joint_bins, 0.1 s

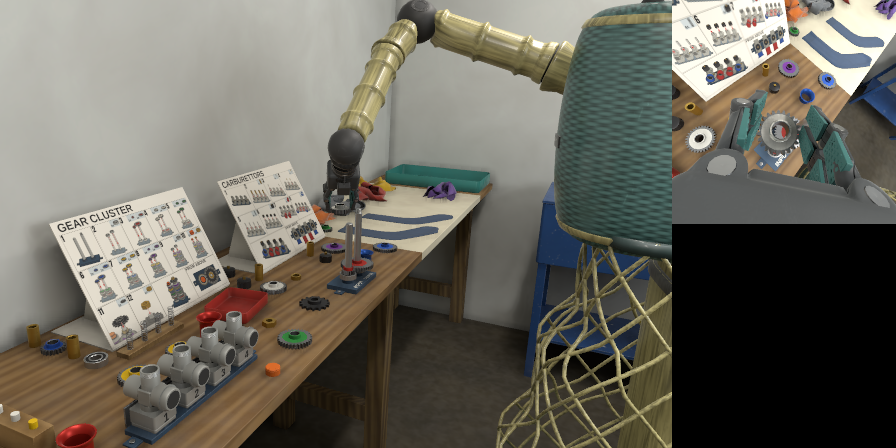R joints 111 10 47 102 87 89 -23, 724 -79 247, 21 -66 -72, -95 -31 1, 53. Torso joints 831. Base. Camera 392 1340 601, 23 -93 -28, -97 -24 2

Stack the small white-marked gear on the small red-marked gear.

128 128 128 129 128 128 130 100 128 128 128 128
